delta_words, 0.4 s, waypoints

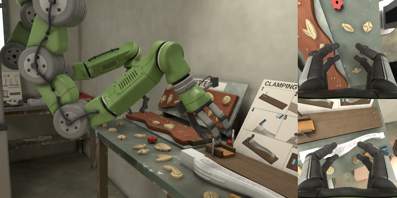R 188 228 759, 56 83 -4, 25 -22 -94, 50, tips 18 -33 146, 18 33 147, -18 33 147, -18 -33 147. L -52 266 1233, 9 99 -13, -97 6 -22, 39, tips 19 27 147, 18 -27 147, -18 -27 146, -18 27 147. Base. Camera 371, 0 17 99, 100 -2 0

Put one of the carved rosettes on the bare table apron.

R right 0 tipaway 0 close 1t500501501i500500500m500500500r500500500 L left 93 down 34 away 17 tipaway 8 cw 12 tipleft 4 close 3t500499500i500502500m500501500r500499500 B500500500
